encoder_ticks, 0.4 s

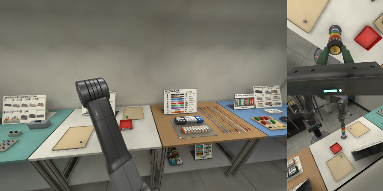R joints -33 44 54 0 82 170, 611 278 1055, 0 0 -100, 68 -73 0, 36. Torso joints 455. Camera -77 -9 1528, 89 -11 -44, -12 -99 0
1675,2547,2666,2048,2978,3983,36,455

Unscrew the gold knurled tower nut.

1675,2548,2664,2047,2979,3983,0,455
